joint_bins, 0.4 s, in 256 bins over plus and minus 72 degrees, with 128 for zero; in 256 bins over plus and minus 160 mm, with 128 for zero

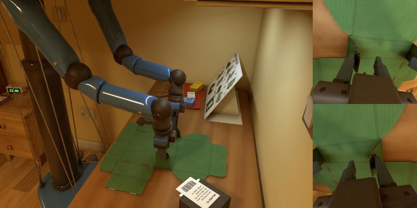R joints -5 32 52 16 -86 -7, 600 -112 70, -6 28 -96, 17 -94 -28, 45. L joints -12 23 67 15 -83 22, 571 49 70, 5 -27 -96, 17 -95 28, 45. Torso joints 753. Base. Camera 900 -816 679, -38 80 -47, 90 43 0

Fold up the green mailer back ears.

126 130 118 134 136 127 122 125 132 116 133 139 127 122 128 128 128 128
